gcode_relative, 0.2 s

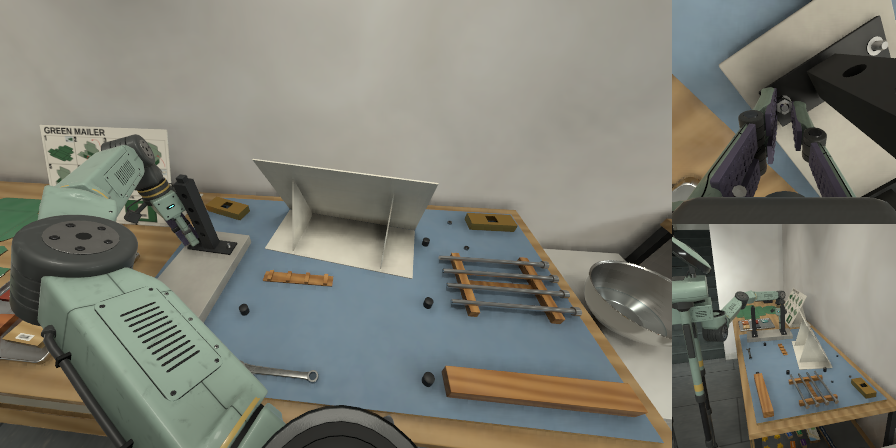R 727 417 70, -2 -18 -98, -63 -77 15, 13. Base. Camera 240 3 557, 75 3 -66, 3 -100 0

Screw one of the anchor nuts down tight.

G91 G1 X1.2 Y1.1 Z0.0 A-0.3 B-3.5 C-20.0 S12.2
